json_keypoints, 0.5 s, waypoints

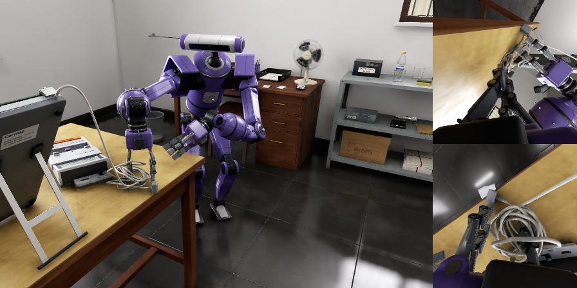R 771 -450 813, 13 -1 -99, -1 -100 1, 61. L 637 -320 829, 38 -85 -38, 73 2 68, 0. Camera 1815 -473 1376, -88 26 -40, 28 96 1
{"right": {"points": [755.5, -448.1, 932.2, 771.3, -409.2, 812.7, 770.6, -490.1, 813.7]}, "left": {"points": [591.8, -218.1, 874.1, 644.3, -319.4, 835.6, 629.7, -319.8, 821.9]}}

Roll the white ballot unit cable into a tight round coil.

{"right": {"points": [735.8, -436.0, 922.1, 750.1, -400.2, 802.0, 750.1, -478.0, 804.0]}, "left": {"points": [591.9, -218.6, 873.8, 644.4, -319.9, 835.2, 629.8, -320.3, 821.6]}}
